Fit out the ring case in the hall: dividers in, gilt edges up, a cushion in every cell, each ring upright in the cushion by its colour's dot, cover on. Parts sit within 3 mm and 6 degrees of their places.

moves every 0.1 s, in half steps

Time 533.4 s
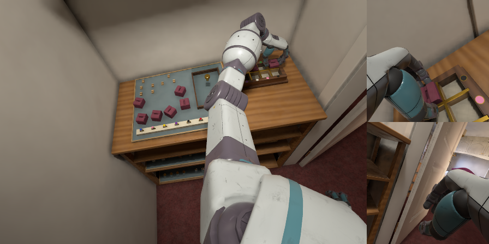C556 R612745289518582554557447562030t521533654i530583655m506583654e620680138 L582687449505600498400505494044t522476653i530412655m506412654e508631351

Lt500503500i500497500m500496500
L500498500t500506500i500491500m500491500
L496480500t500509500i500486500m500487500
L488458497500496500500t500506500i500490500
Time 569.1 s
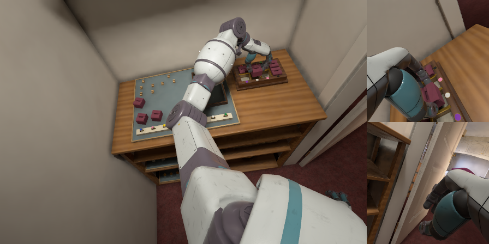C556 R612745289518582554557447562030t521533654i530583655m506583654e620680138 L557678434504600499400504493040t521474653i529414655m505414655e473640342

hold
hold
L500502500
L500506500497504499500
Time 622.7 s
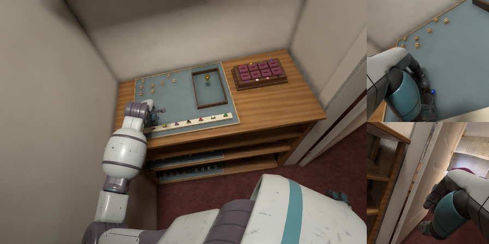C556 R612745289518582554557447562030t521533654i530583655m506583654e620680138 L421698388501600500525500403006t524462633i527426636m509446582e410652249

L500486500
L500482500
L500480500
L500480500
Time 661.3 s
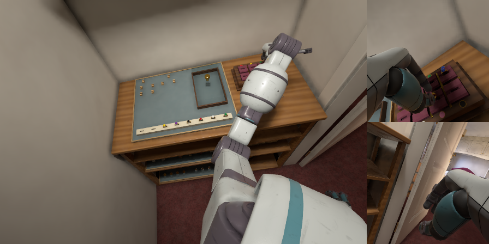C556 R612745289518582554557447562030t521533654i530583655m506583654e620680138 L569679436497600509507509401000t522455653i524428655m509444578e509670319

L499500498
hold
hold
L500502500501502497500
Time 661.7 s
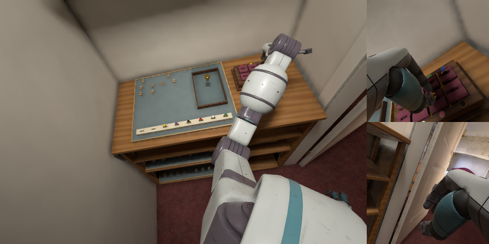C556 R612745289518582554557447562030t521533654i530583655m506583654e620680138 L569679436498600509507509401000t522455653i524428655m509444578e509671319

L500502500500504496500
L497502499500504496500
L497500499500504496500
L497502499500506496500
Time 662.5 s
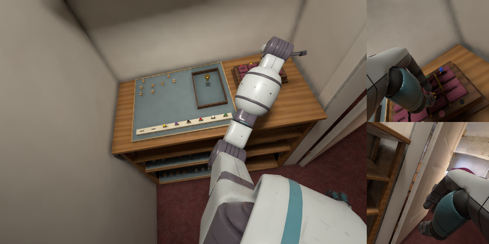C556 R612745289518582554557447562030t521533654i530583655m506583654e620680138 L569679435505599510500510401000t522455653i524428655m509444578e506672317

L499502498500506496500
L497506499
L498508501
L500512500
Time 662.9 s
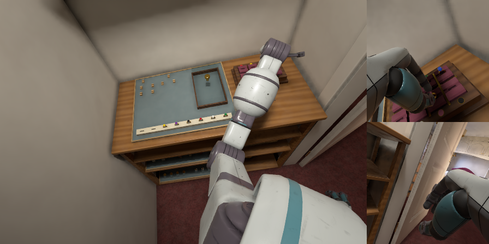C556 R612745289518582554557447562030t521533654i530583655m506583654e620680138 L569680435507599510498510401000t522455653i524428655m509444578e505673316

L500512500
L500512500
L500508500
L500506500
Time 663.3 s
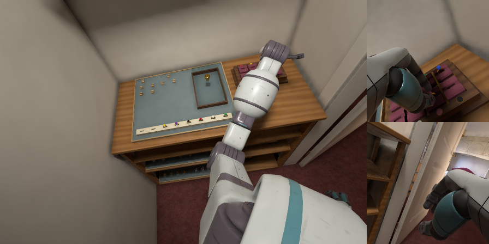C556 R612745289518582554557447562030t521533654i530583655m506583654e620680138 L569682435507599510499510401000t522455653i524428655m509444578e504673315

hold
L500500500
hold
hold
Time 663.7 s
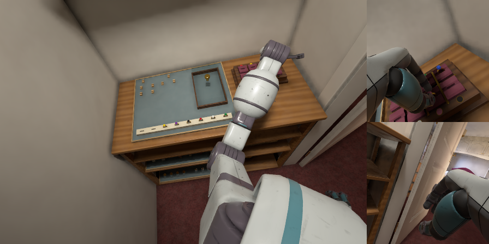C556 R612745289518582554557447562030t521533654i530583655m506583654e620680138 L569682435507599510499510401000t522455653i524428655m509444578e504673315

hold
hold
hold
Lt501494498
Lt500497499i500503499
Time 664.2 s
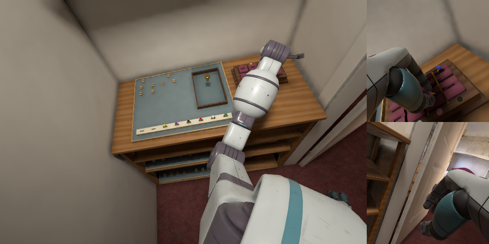C556 R612745289518582554557447562030t521533654i530583655m506583654e620680138 L569682435507599510499510401000t522455653i524428655m509444578e505673315

L498500501t500501500i500499500
hold
Lt500501500i500499500
Li500499500
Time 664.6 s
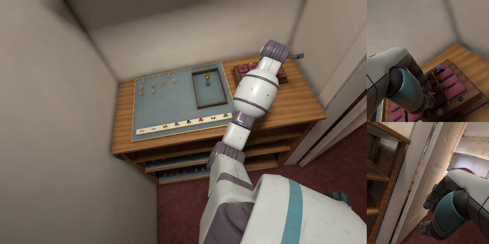C556 R612745289518582554557447562030t521533654i530583655m506583654e620680138 L568682435507599510499510401001t522456653i524426655m509444578e504673315

Lt501502500i500498500
L500496500t500507500i499494500m500500502
L494480496
L480464489m500501509
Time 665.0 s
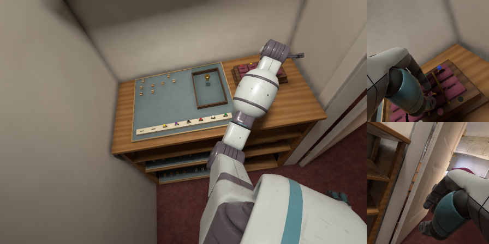C556 R612745289518582554557447562030t521533654i530583655m506583654e620680138 L568681435506599510499510401009t522462653i523421655m509444580e504673315

L449464474501498502500t500502500m500501505
L420474459m500501508
L405480453500498500500m500500507
L399482451498496501500
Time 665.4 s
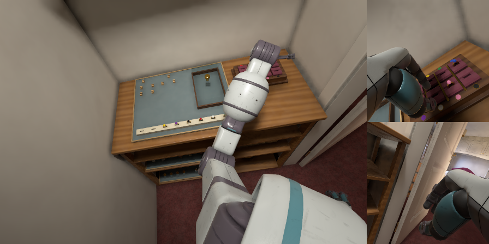C556 R612745289518582554557447562030t521533654i530583655m506583654e620680138 L553674428506599511500511401010t522463653i523420655m509446589e493676311

L401486450499496503500
L401490450m500500501
L401494450499498503500t500501500
L399494451
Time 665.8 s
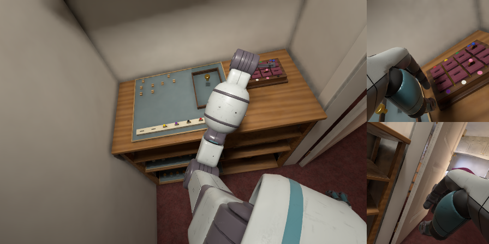C556 R612745289518582554557447562030t521533654i530583655m506583654e620680138 L532671417504599512502512401011t522464653i523420655m509446592e478679301

L399496451496496502500
L398498449
L398500449499496503500
L399502451
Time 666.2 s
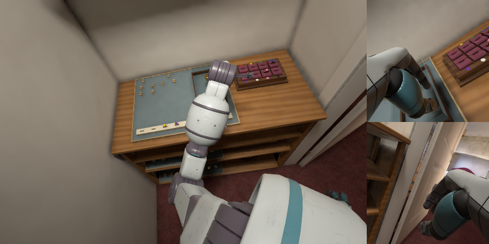C556 R612745289518582554557447562030t521533654i530583655m506583654e620680138 L511671406503599512504512401011t521464653i523420655m509446592e464680289

L399502451
L399502451498498501500
L401502450499496503500
L401504450499496503500
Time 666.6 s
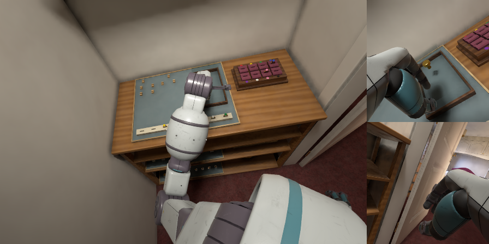C556 R612745289518582554557447562030t521533654i530583655m506583654e620680138 L489671396502599512506512401011t521464653i523420655m509446592e451680274

L401508450499496503500
L401512450
L399516451499496503500
L400520453
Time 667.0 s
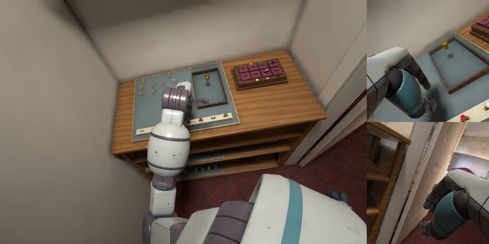C556 R612745289518582554557447562030t521533654i530583655m506583654e620680138 L468673385501599512508512401011t521464653i523420655m509446592e443679258

L402522452
L404524451499496503500
L406528452
L413528458
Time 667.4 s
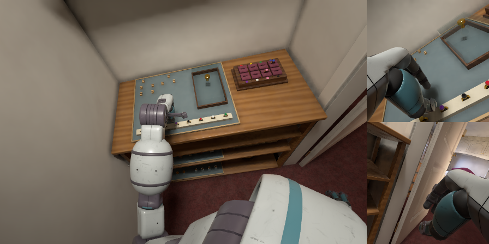C556 R612745289518582554557447562030t521533654i530583655m506583654e620680138 L448678375499599512509512401011t521464653i523420655m509446592e438676241

L430524466500498500500
L453518477
L475510489499498503500
hold
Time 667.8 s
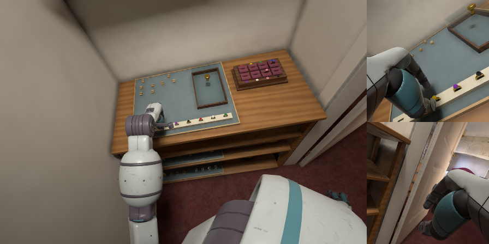C556 R612745289518582554557447562030t521533654i530583655m506583654e620680138 L436682370499599512510512401011t521465653i523420655m509446592e436675233

L500500500
L502500499500500500500
L500502500
L500516504
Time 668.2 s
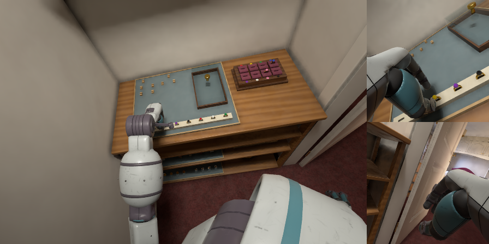C556 R612745289518582554557447562030t521533654i530583655m506583654e620680138 L436682370499599511511511401011t521465653i523420655m509446592e436675233

L501530506
L502534505
L502528504
L500516500502500499500
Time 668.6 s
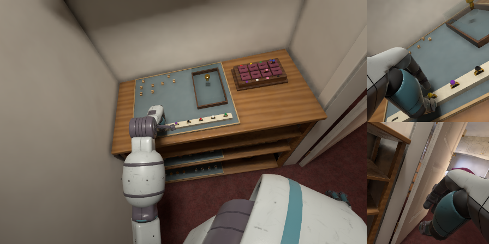C556 R612745289518582554557447562030t521533654i530583655m506583654e620680138 L437688371499599511510511401011t521465653i523420655m509446592e438676232

hold
L500500500
hold
hold
hold
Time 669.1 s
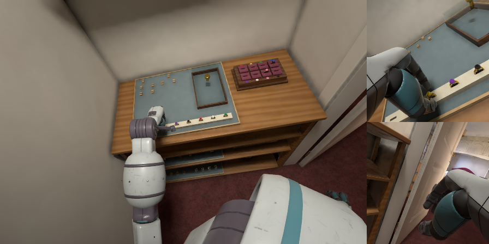C556 R612745289518582554557447562030t521533654i530583655m506583654e620680138 L437689371499599512511512401011t521465653i523420655m509446592e439676231

L498500501t500497500i500503500
Lt500496500i500505500
L498498501
L500498500498502501500t500497500i501505500
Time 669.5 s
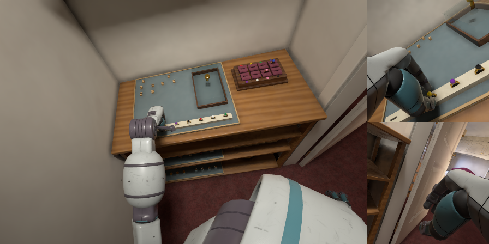C556 R612745289518582554557447562030t521533654i530583655m506583654e620680138 L436689371499599512510512401005t522461653i524424655m509446592e438676231

Lt500497500i501505500
L500500500500500500500t500497500i501505500
Lt500497500i501505500
Lt500501500i500501500
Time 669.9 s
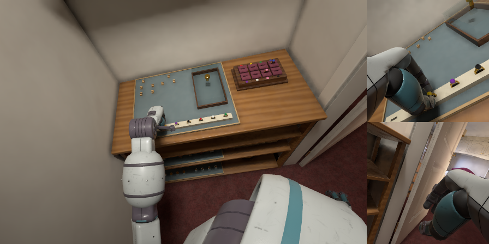C556 R612745289518582554557447562030t521533654i530583655m506583654e620680138 L436689371499599511510512401001t522459653i525429655m509446592e438676232

L500494500t500497499i500503498m500500499
L500488500t501493498i501506497m500500496
L500480500t501492498i501507498
L503476501m500500496
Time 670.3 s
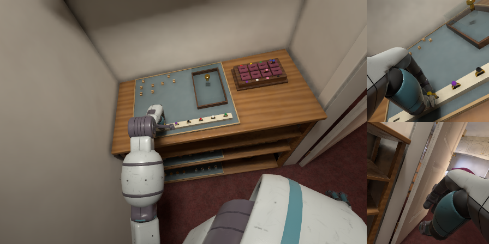C556 R612745289518582554557447562030t521533654i530583655m506583654e620680138 L436686371499599512510512401000t522458653i525430655m509446589e437675232

L516470512m500500496
L537464525t500493498i501507498m500500496
L559460539m500500496
L572458549
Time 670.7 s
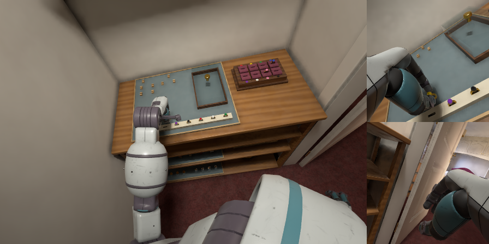C556 R612745289518582554557447562030t521533654i530583655m506583654e620680138 L445678377499599512510512401000t521458653i525430655m509446584e436675240

L580460552m500500496
L583464555498502501500
L584472557
L587478558t501493498m500499498
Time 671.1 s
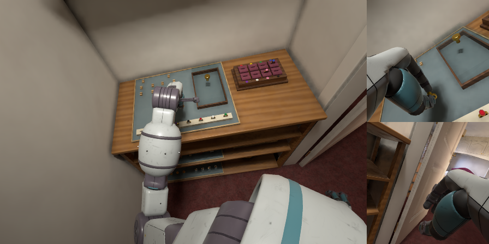C556 R612745289518582554557447562030t521533654i530583655m506583654e620680138 L463671389498599511509511401000t521458653i525430655m509445580e438676259

L589484557
L589490557
L587496558
L589498557
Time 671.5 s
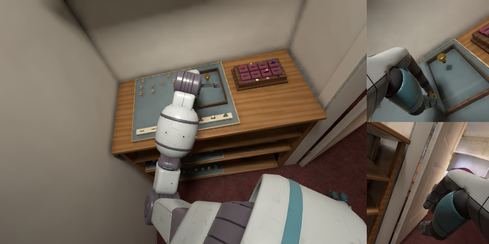C556 R612745289518582554557447562030t521533654i530583655m506583654e620680138 L482670401498599510510510401000t521457653i524430655m509444579e445676277

L590498559
L588500559500502500500
L588500559
L589500557
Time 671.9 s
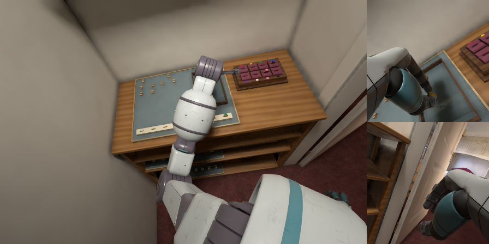C556 R612745289518582554557447562030t521533654i530583655m506583654e620680138 L501669413498600510509510401000t521457653i524430655m509444579e455675293

L589500557
L589502557
L589504557
L589508557502502499500
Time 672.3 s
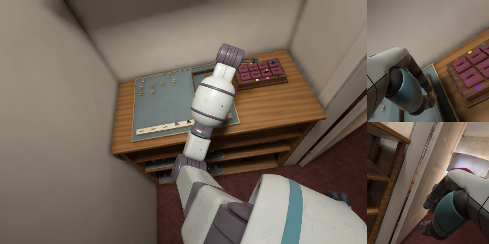C556 R612745289518582554557447562030t521533654i530583655m506583654e620680138 L520670425498600510509510401000t521457653i524430655m509444579e469673306

L588510559
L589512557
L589516557
L589522557
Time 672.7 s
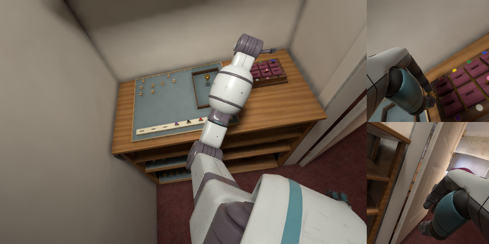C556 R612745289518582554557447562030t521533654i530583655m506583654e620680138 L538673438498600510508510401000t521457653i524430655m509444579e485670317

L583524555
L577524551
L561522539
L540520526
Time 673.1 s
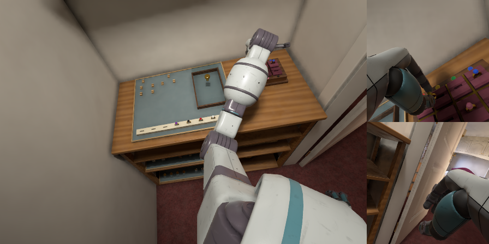C556 R612745289518582554557447562030t521533654i530583655m506583654e620680138 L553678448498600510508510401000t521457653i524430655m509444579e499666324

L518512512502502499500t502493499
hold
hold
hold
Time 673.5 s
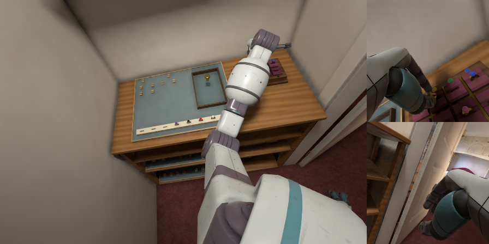C556 R612745289518582554557447562030t521533654i530583655m506583654e620680138 L554679448498599510507510401000t522458653i524430655m509444579e500666324

hold
L501502502497500499500
L501502502496502500500
L501502502495502498500
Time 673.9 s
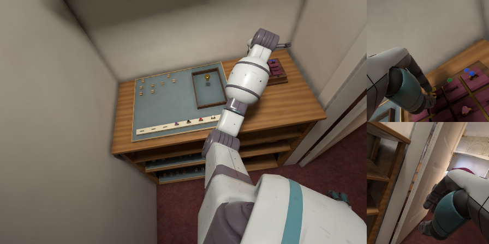C556 R612745289518582554557447562030t521533654i530583655m506583654e620680138 L555679448498600508506508401000t522457653i524430655m509444579e501665325

L499502503495502498500
L499502503495502498500
L499502503495502498500
L499504503495502498500
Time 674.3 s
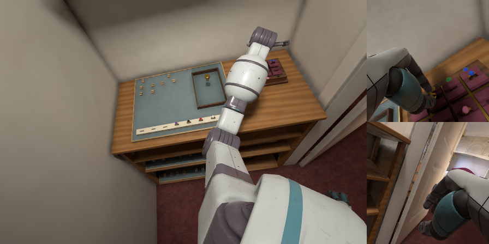C556 R612745289518582554557447562030t521533654i530583655m506583654e620680138 L555680449500600504505504400000t522457653i524430655m509444579e501664326

L499504503495502498500
L500506500
L500508500
L500510500
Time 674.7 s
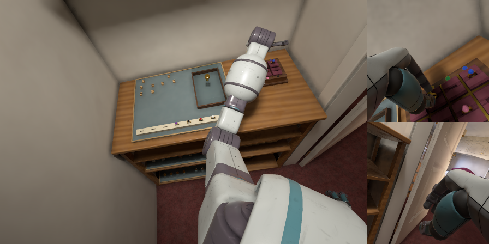C556 R612745289518582554557447562030t521533654i530583655m506583654e620680138 L555681449501600502504502400000t522457653i524430655m509444579e501664327

L500510500
L500510500
L500510500
hold
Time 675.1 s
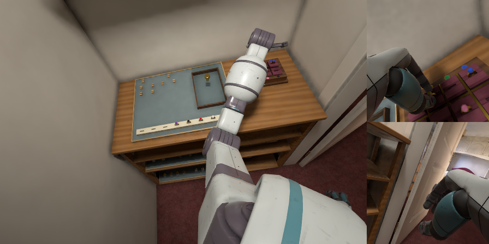C556 R612745289518582554557447562030t521533654i530583655m506583654e620680138 L555683449501600502504502400000t522457653i524430655m509444579e501664326

hold
L500506500
hold
Lt501494498i501505498
L500502500498500501500t500498499i500502499
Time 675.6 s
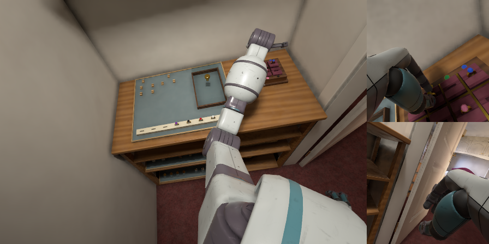C556 R612745289518582554557447562030t521533654i530583655m506583654e620680138 L555683449501600503504503400000t522457653i525430655m509444579e501664326

Lt500501500i500499500
hold
L500502500500502500500t500501500i500499500
Lt500501500i500499500
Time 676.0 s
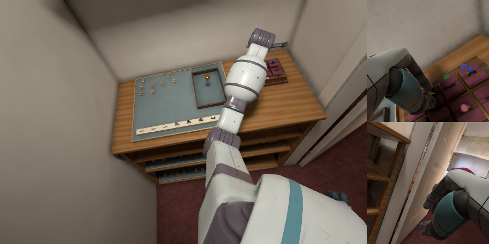C556 R612745289518582554557447562030t521533654i530583655m506583654e620680138 L555683449501600502504502400002t522459653i524428655m509444579e502664326

L498498501500498500500t500503500i499497500
L500500500500498500500t500506500i499492500m500501503
L499496498t500505500m500503505
L495480494t500502500m500501508
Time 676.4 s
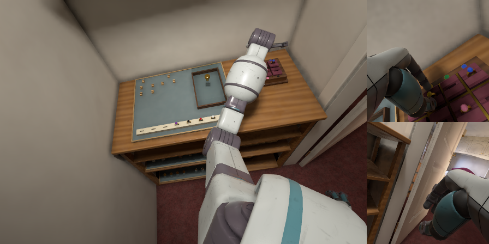C556 R612745289518582554557447562030t521533654i530583655m506583654e620680138 L555683449501600502504502400010t522464653i524421655m509446582e502664326

L484462489m500500505
L460460470503500501500m500500503
L434468450m500500503
L418476438
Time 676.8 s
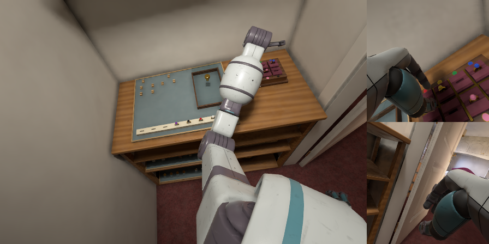C556 R612745289518582554557447562030t521533654i530583655m506583654e620680138 L547675443500600503504503400010t522464653i523420655m509447588e495667323

L414480435502498499500m500500503
L414490435m500500503
L414494435501498502500
L414496435m499499502e424516446
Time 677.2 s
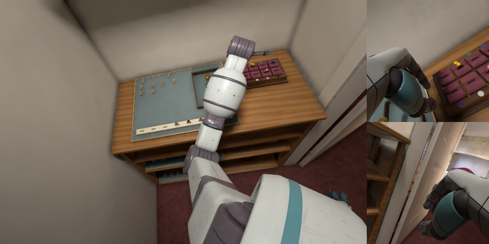C556 R612745289518582554557447562030t521533654i530583655m506583654e620680138 L529672429500600506505506400010t522464653i523420655m509447591e479673312

L412498434498498501500
L412498434500498500500
L412502434
L413502433
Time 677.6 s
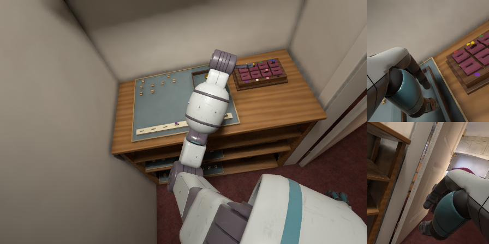C556 R612745289518582554557447562030t521533654i530583655m506583654e620680138 L510672415500600507506507400011t522464653i523420655m508446592e464676298

L413500433500498500500
L412500434501498502500
L412502434501498502500
L412504436
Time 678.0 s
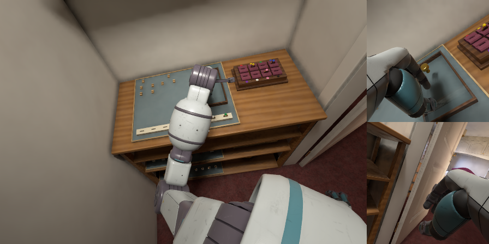C556 R612745289518582554557447562030t521533654i530583655m506583654e620680138 L492672402500600508507508401011t522464653i523420655m508446592e451678282

L414506435500498500500
L414510435501498502500
L414514435501498502500
L414520435
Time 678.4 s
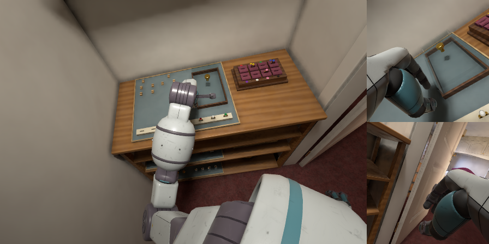C556 R612745289518582554557447562030t521533654i530583655m506583654e620680138 L474673388499600510508510401011t522464653i523420655m508446592e443678263

L417524436500498500500
L420530439501496502500
L427534445
L444530457503498501500
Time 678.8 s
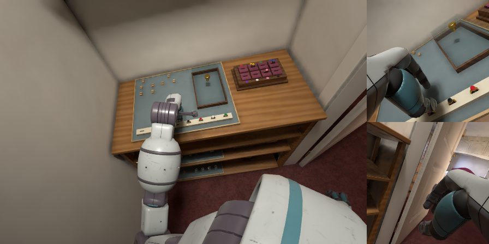C556 R612745289518582554557447562030t521533654i530583655m506583654e620680138 L457679375498599510510510401011t522464653i523420655m508446592e439677243

L461522471
L478512486
hold
hold
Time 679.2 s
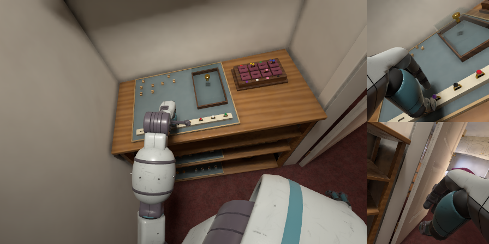C556 R612745289518582554557447562030t521533654i530583655m506583654e620680138 L451682371498599511510512401011t522464653i523420655m508446592e439676235

hold
L502514504
L501528508499500498500
L501534508
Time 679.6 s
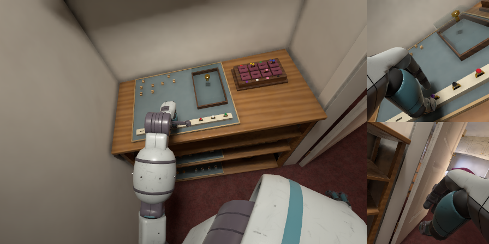C556 R612745289518582554557447562030t521533654i530583655m506583654e620680138 L451685372499599511510511401011t522464653i523420655m508446592e439677235

L500528504
L500516500
hold
hold
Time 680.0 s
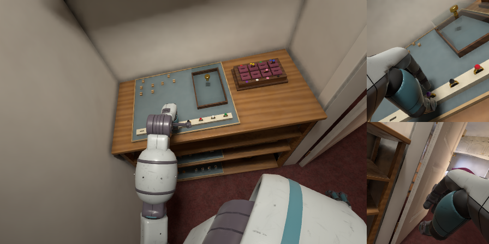C556 R612745289518582554557447562030t521533654i530583655m506583654e620680138 L452689372499599511510511401011t522464653i523420655m508446592e440677234

hold
L498500501t500498500i500501500
L496500502500498500500t500495500i500505500
hold
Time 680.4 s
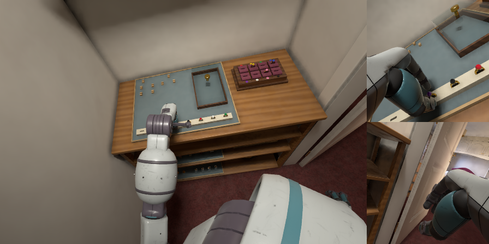C556 R612745289518582554557447562030t521533654i530583655m506583654e620680138 L451689372499599511511511401007t522461653i523422655m508446592e441678235

L500498500500500500500t499495500i500505500
Lt500496500i501505500
L500500500t500496500i501505500
Lt500495500i501505500
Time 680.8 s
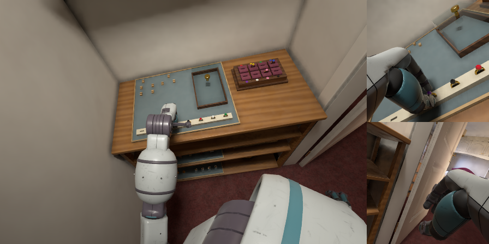C556 R612745289518582554557447562030t521533654i530583655m506583654e620680138 L451689372499599511511511401000t521457654i524427655m508446592e440678235

L500500500t500498499i500502499
L500494500t501495498i501505498m500500498
L500488500t501492497i501508497m501500496
L500480500
